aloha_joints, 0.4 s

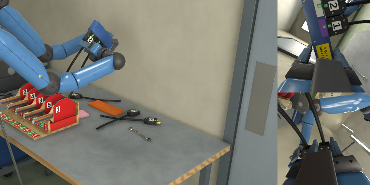R joints -21 35 72 98 -102 153, 468 170 455, -57 82 7, -55 -45 70, 42. L joints 31 33 73 100 -107 -142, 593 276 442, 20 -98 8, -33 -15 -93, 76. Torso joints 845. Base. Camera 318 -1660 959, 21 91 -37, 98 -20 6
[0.536, 0.575, 1.267, 1.749, -1.869, -2.473, 0.80, -0.374, 0.611, 1.255, 1.709, -1.772, 2.668, 0.45, 0.845, 0.000, 0.000, 0.000]

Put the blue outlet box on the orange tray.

[0.531, 0.589, 1.269, 1.710, -1.920, -2.581, 0.71, -0.373, 0.616, 1.255, 1.728, -1.739, 2.680, 0.35, 0.845, 0.000, 0.000, 0.000]
